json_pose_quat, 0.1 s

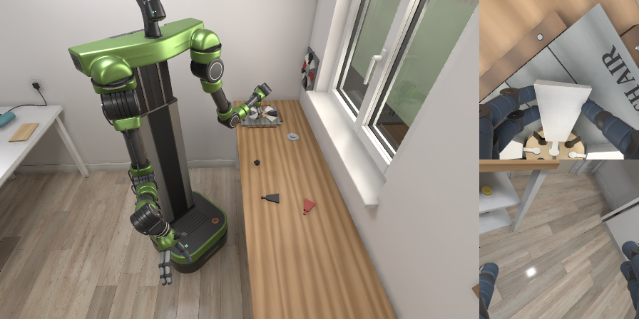R 548 -395 156, 66 -25 -71, 26 -80 53, 126, tips 0 -75 146, 12 74 147, -12 74 147. L 12 702 53, 2 0 -100, -100 -3 -2, 43, tips 0 32 145, 12 -30 147, -12 -25 146. Base. Camera 991 -579 1092, -48 56 -67, 75 67 1
{"right": {"position": [0.548, -0.395, 0.156], "rotation": [0.218, 0.896, 0.224, 0.316], "gripper": 0.126, "thumb": [0.000, -0.075, 0.146], "index": [0.012, 0.074, 0.147], "middle": [-0.012, 0.074, 0.147]}, "left": {"position": [0.012, 0.702, 0.053], "rotation": [0.007, -0.718, 0.696, -0.005], "gripper": 0.043, "thumb": [0.000, 0.032, 0.145], "index": [0.012, -0.030, 0.147], "middle": [-0.012, -0.025, 0.146]}, "base": [0.000, 0.000, 0.000]}

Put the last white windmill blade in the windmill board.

{"right": {"rotation": [0.217, 0.896, 0.224, 0.316]}, "left": {"position": [0.009, 0.703, 0.050], "rotation": [0.005, -0.720, 0.694, -0.006], "gripper": 0.028, "thumb": [0.000, 0.024, 0.143], "index": [0.012, -0.023, 0.146], "middle": [-0.012, -0.019, 0.145]}}
